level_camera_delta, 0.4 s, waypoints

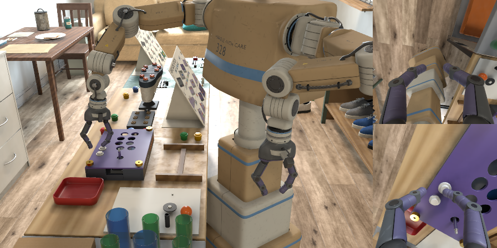R -339 668 1258, -12 99 -7, 88 14 46, 30, tips 0 -24 146, 0 22 145. L 214 586 840, 0 100 0, -99 0 -17, 32, tips 0 24 146, 0 -24 147. Base. Camera 749, -1 43 90, 100 2 0

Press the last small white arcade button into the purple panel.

R498494500500500501502t500500500i500502503 L498500499500500500501i500500500 B500500500
